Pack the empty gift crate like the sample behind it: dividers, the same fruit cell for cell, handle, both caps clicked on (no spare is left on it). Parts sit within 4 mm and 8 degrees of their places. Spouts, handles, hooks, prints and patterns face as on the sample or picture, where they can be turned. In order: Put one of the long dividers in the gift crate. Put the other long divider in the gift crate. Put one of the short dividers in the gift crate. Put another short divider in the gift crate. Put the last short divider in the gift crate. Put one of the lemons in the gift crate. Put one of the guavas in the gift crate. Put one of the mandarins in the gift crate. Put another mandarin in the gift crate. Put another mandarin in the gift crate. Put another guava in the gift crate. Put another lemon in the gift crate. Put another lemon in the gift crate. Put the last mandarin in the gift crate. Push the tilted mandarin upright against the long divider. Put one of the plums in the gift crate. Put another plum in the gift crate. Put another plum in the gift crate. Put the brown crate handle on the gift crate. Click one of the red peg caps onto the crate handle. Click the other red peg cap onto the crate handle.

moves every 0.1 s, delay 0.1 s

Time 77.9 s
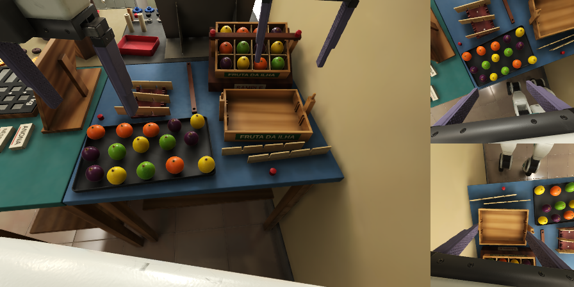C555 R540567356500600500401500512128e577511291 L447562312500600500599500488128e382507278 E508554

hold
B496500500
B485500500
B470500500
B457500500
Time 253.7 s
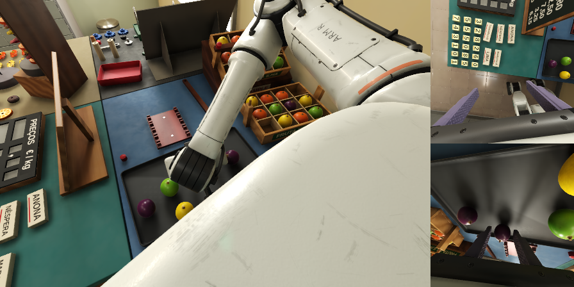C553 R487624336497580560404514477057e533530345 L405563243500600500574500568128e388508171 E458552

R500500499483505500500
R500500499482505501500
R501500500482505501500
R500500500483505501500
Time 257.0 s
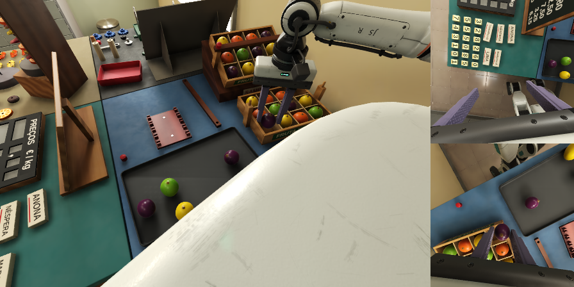C553 R542604355499600499401499516043e608540318 L405563243500600500574500568128e388508171 E458552

R535496537501507499500
R532496540501507499500
R529496542501506499500
R526495544501506499500
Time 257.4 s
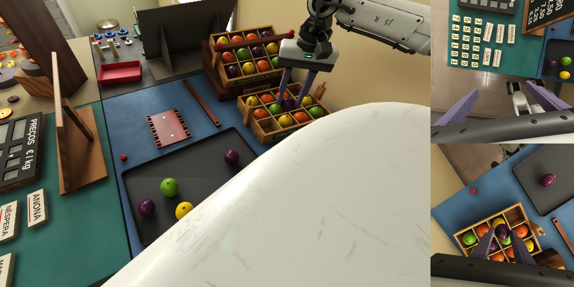C553 R557602372499600499404500526043e608539318 L405563243500600500574500568128e388508171 E458552

R524496546501506499500
R523497547501506499500
R522501546501507499500
R521508544501506499500e473487523
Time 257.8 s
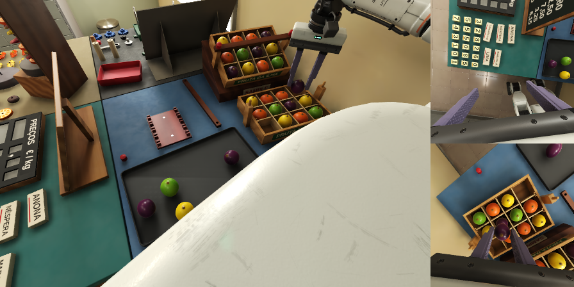C553 R568600392500600499406500535043e599535326 L405563243500600500574500568128e388508171 E458552

R517518537501505499500e473489520
R512525527e476494517
R506522515502501499500e487501510
R502515506
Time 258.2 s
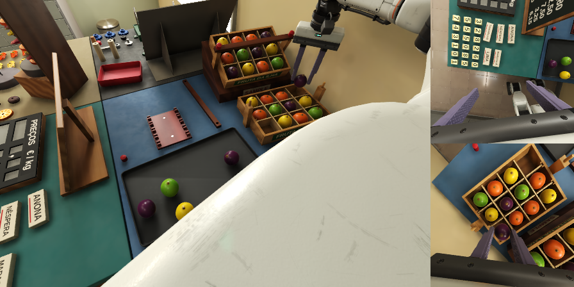C553 R575609406500600499409501541043e590532334 L405563243500600500574500568128e388508171 E458552

R500508502
hold
hold
hold
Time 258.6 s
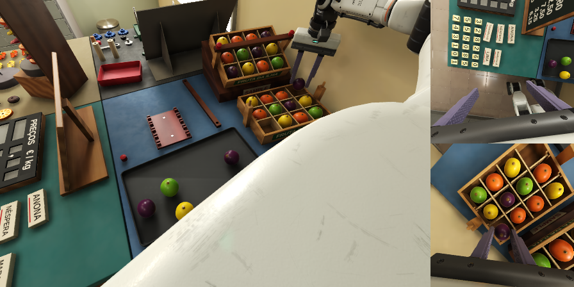C553 R575612407500600500409500541043e589533334 L405563243500600500574500568128e388508171 E458552

R499505499500501500500
R498511499500501501500
R498514499
R499512500
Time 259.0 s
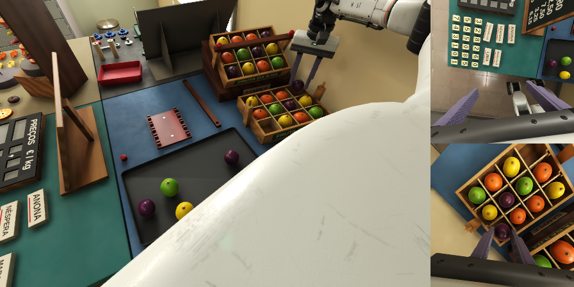C553 R575615406500600500409500542043e589534334 L405563243500600500574500568128e388508171 E458552

R500507500
hold
hold
hold
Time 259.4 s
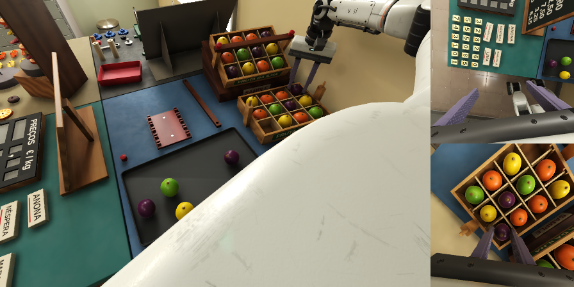C553 R575618406500600500409500542043e589534334 L405563243500600500574500568128e388508171 E458552

R499500500500500500513
hold
hold
hold
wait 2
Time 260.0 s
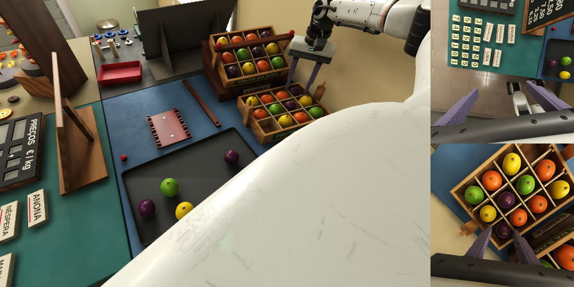C553 R574618406500600500409500542056e589534334 L405563243500600500574500568128e388508171 E458552

R500496500
R500490500
R498480497500501500500
R494469492500503499500
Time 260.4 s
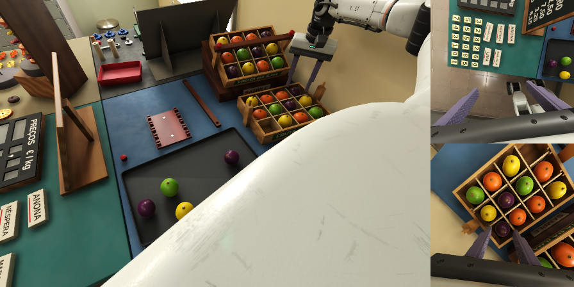C553 R574613406500600500409500542056e590533333 L405563243500600500574500568128e388508171 E458552

R487468484502506498500
R478476473504511497500
R473486467504515496500
R472494466504516496500
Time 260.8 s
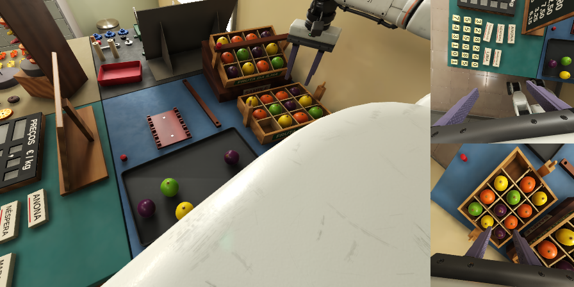C553 R565602395505600505417501556056e599535327 L405563243500600500574500568128e388508171 E458552

R472499466503517495500
R472501465503517495500
R472502465503517495500
R473502465503517495500
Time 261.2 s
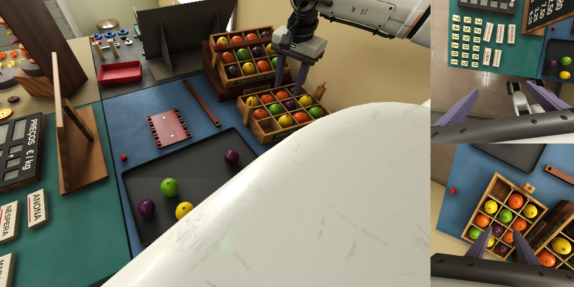C553 R553602380515598510435502576056e601536325 L405563243500600500574500568128e388508171 E458552

R472502465502516495500
R472501465501517494500
R471501465501517494500e475486518
R470501466501517494500e471484520
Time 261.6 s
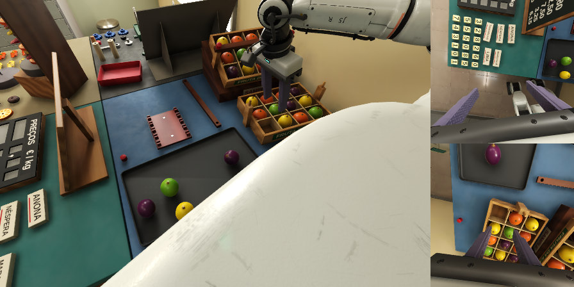C553 R541602364526596508456504590056e593532332 L405563243500600500574500568128e388508171 E458552

R470500467501517494500e467484520
R470501466500517494500
R469500468500517494500
R468501468500516494500
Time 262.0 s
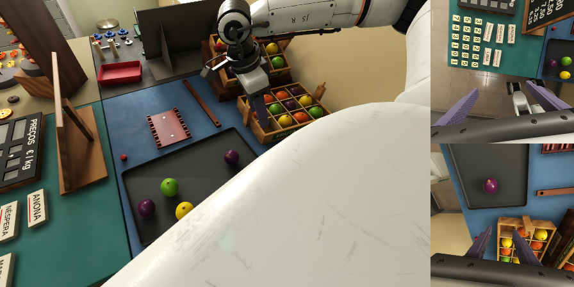C553 R527602349537593502481506598056e576525340 L405563243500600500574500568128e388508171 E458552

R467501468499516494500
R467500469499517494500
R466500469499517494500e454496507
R465501470498516494500e455497504
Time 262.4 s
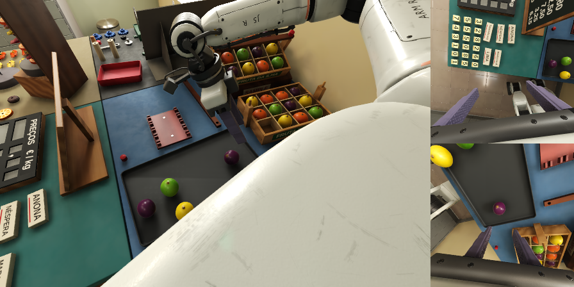C553 R512603335546588491507507600056e554523345 L405563243500600500574500568128e388508171 E458552

R464501471497516494500e456500501
R464500471497516495500
R463500471497516495500
R462500472497516495500
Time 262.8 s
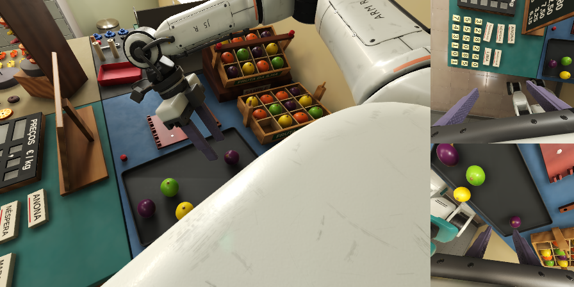C553 R496603322550583475532509594056e534525344 L405563243500600500574500568128e388508171 E458552

R462500473497516495500
R462500473496516495500
R462501472495516495500
R461501472495516496500
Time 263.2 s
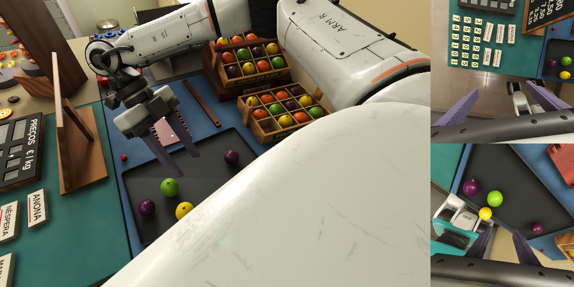C553 R479603309549577458555510583056e518530340 L405563243500600500574500568128e388508171 E458552

R460503473496516497500e472510488
R460508473495516497500
R464517475496513497500
R471527481497509498500
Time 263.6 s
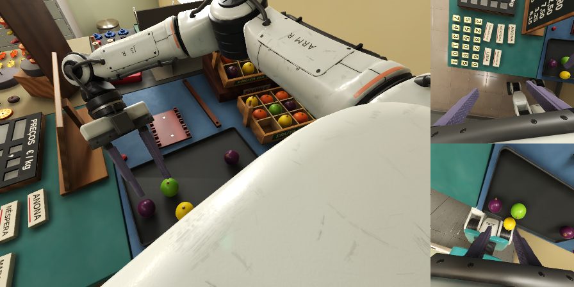C553 R462607297542570443573512567056e506537334 L405563243500600500574500568128e388508171 E458552

R481528488498506499500
R492521495
R499513499
hold
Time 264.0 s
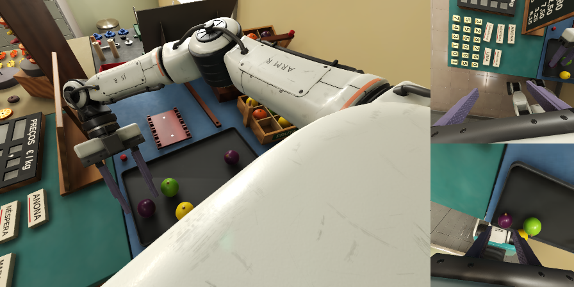C553 R457616293540569439577512563056e501544330 L405563243500600500574500568128e388508171 E458552

hold
hold
R500504501
R499508501500500501500
R499513500
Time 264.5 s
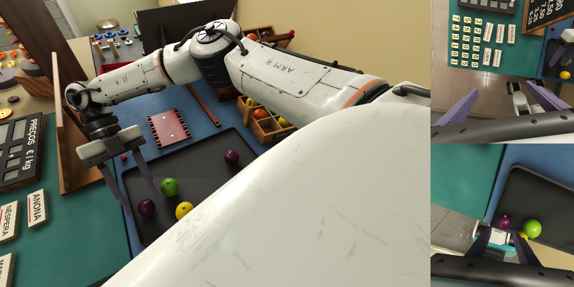C553 R457618294539569439576512563056e501545330 L405563243500600500574500568128e388508171 E458552

R500516500
R500514500
R500510500
R500505500
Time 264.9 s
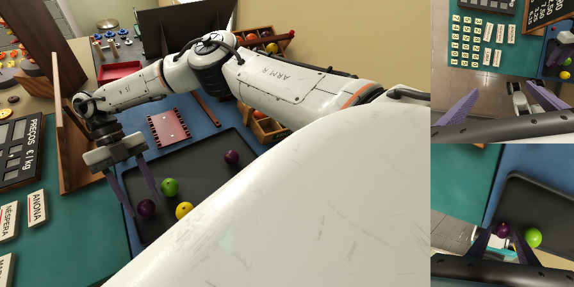C553 R457623294539569439576513563056e500549328 L405563243500600500574500568128e388508171 E458552

hold
hold
R500500500500500500486
hold
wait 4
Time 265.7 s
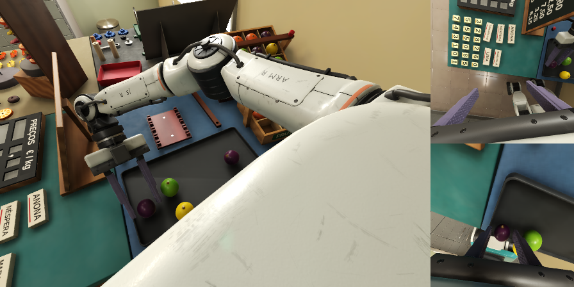C553 R457624294539569439576513563055e500549328 L405563243500600500574500568128e388508171 E458552

hold
hold
R500499500
R500494501501500500500
R500489502502500501500
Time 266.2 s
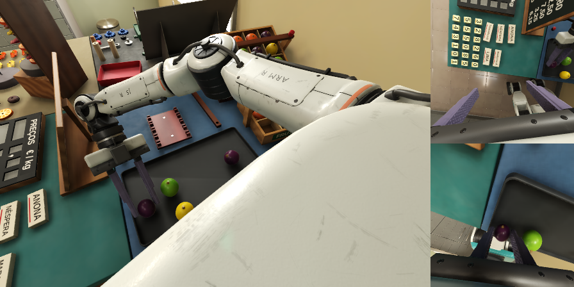C553 R457624294539569439576513563043e500548329 L405563243500600500574500568128e388508171 E458552

R500488504505499504500
R501488508508497507500
R501488511510496509500
R501490514512496511500
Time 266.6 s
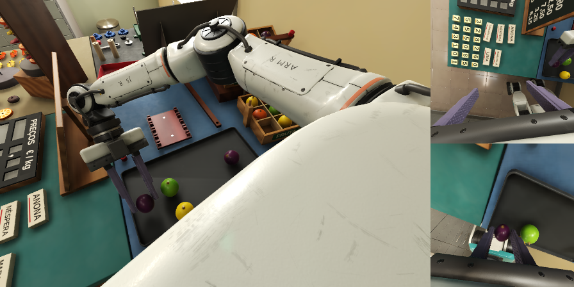C553 R457619296535578448573512567043e505539334 L405563243500600500574500568128e388508171 E458552

R501491514513497512500
R501491514513496513500e521471510
R501492514512496513500
R501493514512496513500
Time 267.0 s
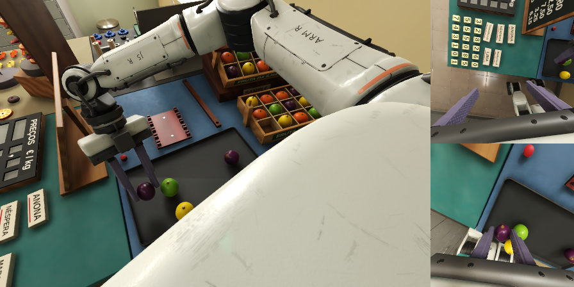C553 R457615303520592466567512574043e515527338 L405563243500600500574500568128e388508171 E458552

R502494514512495513500
R504494514511495513500
R505496514510495513500
R506497514510494513500
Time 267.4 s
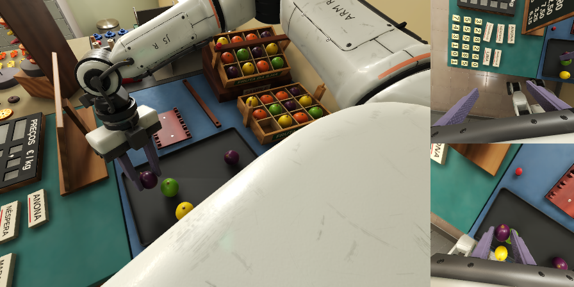C553 R459612309502599484559512580043e527520342 L405563243500600500574500568128e388508171 E458552

R507497514510493514500
R508498514509493514500
R509500513508493514500
R510501513508492514500
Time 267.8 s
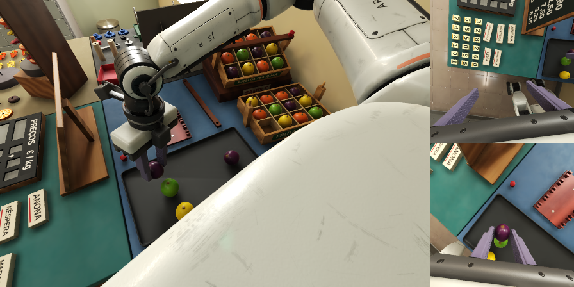C553 R462611315481598498547511587043e542519344 L405563243500600500574500568128e388508171 E458552

R511501513507492514500
R512502513506491514500e546510499
R513504512506491514500e551517497
R513503512505491515500e556526492
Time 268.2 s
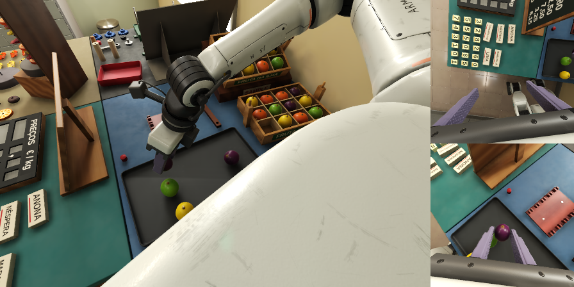C553 R467612321459591503532511594043e562524344 L405563243500600500574500568128e388508171 E458552

R514504512504490515500e558527486
R515505512504490514500e554525481
R515506512503490514500e549521477
R515506512502490514500e542515475
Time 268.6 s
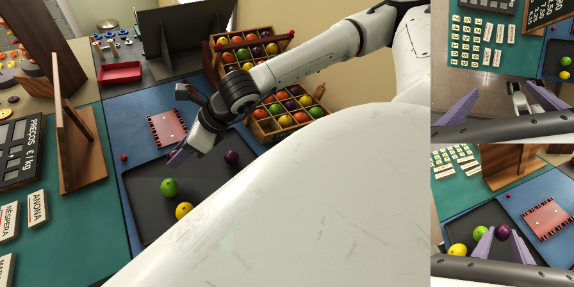C553 R473614326439579501515511598043e586535336 L405563243500600500574500568128e388509171 E458552

R513505510502492512500
R510504507501494509500
R508504505501494508500
R507504506501494508500
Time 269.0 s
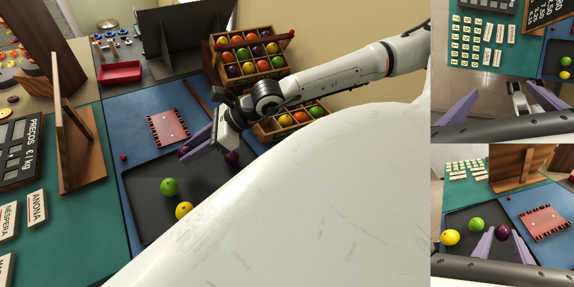C553 R478616330427568494502511599043e596538329 L405563243500600500574500568128e388508171 E458552

R507503506500495507500
R507504505500495506500
R507504505501495506500
R507503505500495506500
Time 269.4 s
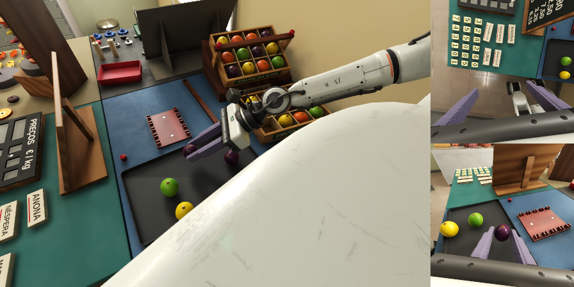C553 R482618333421560489494510599043e599539327 L405563243500600500574500568128e388508171 E458552

R507504505500495507500
R508506506500495508500
R506507506500495508500
R503506504500497506500
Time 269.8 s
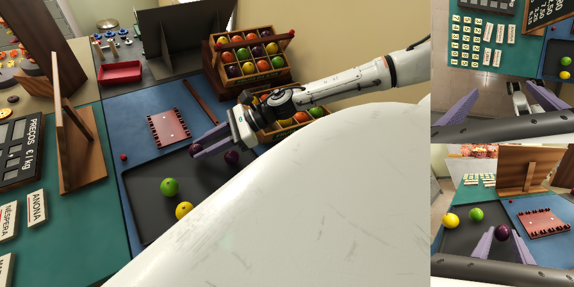C553 R485620336416551482485510598043e598541328 L405563243500600500574500568128e388508171 E458552

R501506501
R500506500
R500504500
hold
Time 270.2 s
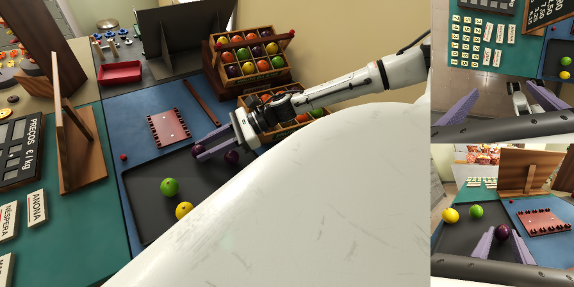C553 R486623336414548481483509598043e597542329 L405563243500600500574500568128e388508171 E458552

R500500499
hold
R500500500
R500500500500499500515
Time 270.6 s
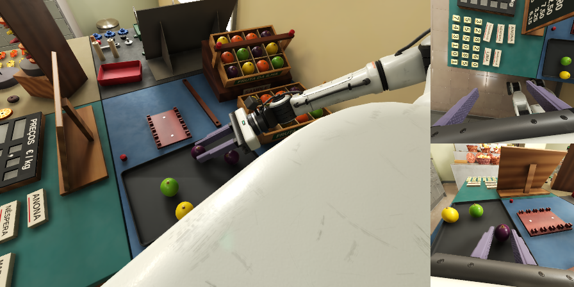C553 R486623336414548481483509598043e597542329 L405563243500600500574500568128e388508171 E458552

R500500500
hold
hold
hold
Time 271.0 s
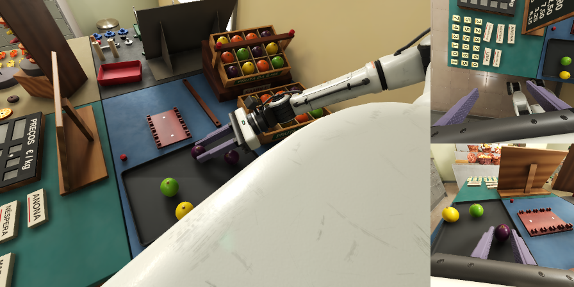C553 R486623336414548480482509598057e596542329 L405563243500600500574500568128e388508171 E458552

hold
R500500500500500499500
R500500500500500497500
R500501499501500493500
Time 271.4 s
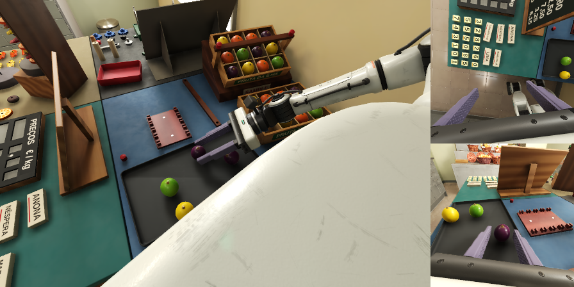C553 R486623336415549480482509598058e596541329 L405563243500600500574500568128e388508171 E458552

R500501499503500488500
R500500500504500486500
R500500501503500486500
R501501501503500485500
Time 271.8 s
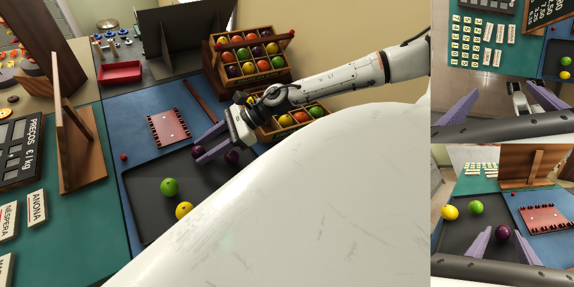C553 R486623336426565483484508598058e596539329 L405563243500600500574500568128e388508171 E458552

R501501500504500483500e490494507
R501501500504500482500
R501501502504501481500
R501501502504501481500
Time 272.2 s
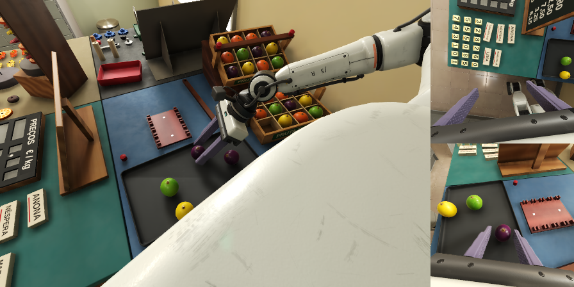C553 R486623336447584487486506599058e589535334 L405563243500600500574500568128e388508171 E458552

R500501501504501481500
R500500501504501481500
R501499501504501481500e462489516
R501500500503501482500
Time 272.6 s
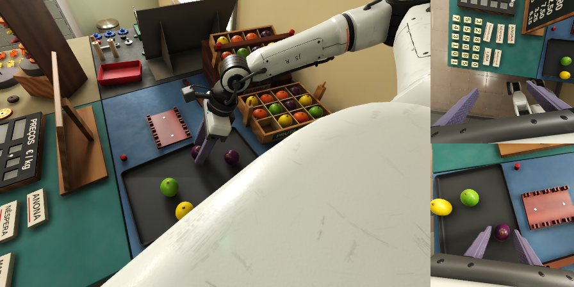C553 R486624336473596494488503599058e574531341 L405563243500600500574500568128e388508171 E458552

R501501500503501483500
R500500500503501483500
R500500500502501487500
R500500499501501492500
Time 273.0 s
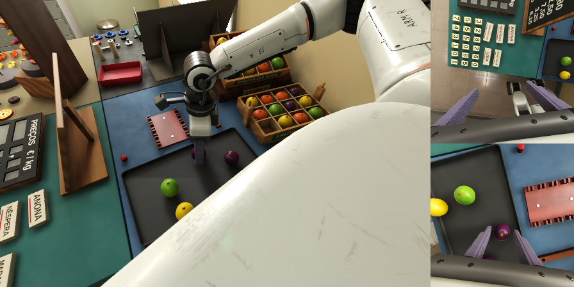C553 R486624336497600498490501600058e558527345 L405564243500600500574500568128e388509171 E458552

R501500500501500496500
hold
hold
R500500500500500501484
